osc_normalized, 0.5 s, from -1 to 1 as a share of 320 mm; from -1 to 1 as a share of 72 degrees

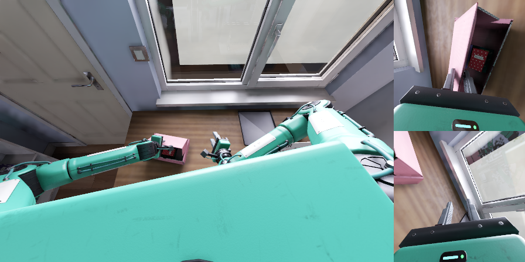R 413 -165 268, 90 -1 -43, 40 -33 85, 34. L 490 110 151, 51 -21 -84, -77 33 -55, 21. Base. Head -12 60. Camera 119 -15 889, 49 -10 -87, -21 -98 0

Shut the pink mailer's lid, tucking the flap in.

[0.002, 0.001, 0.002, 0.000, 0.000, 0.000, 0.39, -0.066, 0.028, -0.104, -0.014, -0.029, 0.001, -0.12, 0.000, 0.000, 0.000, 0.000, 0.000]
